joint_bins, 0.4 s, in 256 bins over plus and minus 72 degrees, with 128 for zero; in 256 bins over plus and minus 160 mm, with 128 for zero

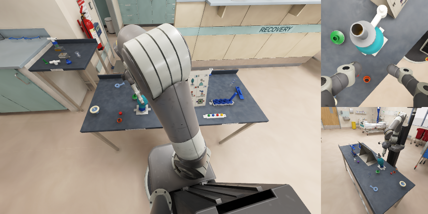R joints -49 20 -33 100 -10 77 146, 537 189 244, -3 -2 -100, -91 -42 4, 46, tips 0 -36 176, 30 125 157, 0 33 178, -30 125 157. Torso joints 684. Base. Camera 10 142 781, 55 -12 -82, -21 -98 0

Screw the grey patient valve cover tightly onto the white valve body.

143 133 134 121 134 140 94 77 128 128 128 128 128 128 128 128 128 128 128 128 128 128 128 128
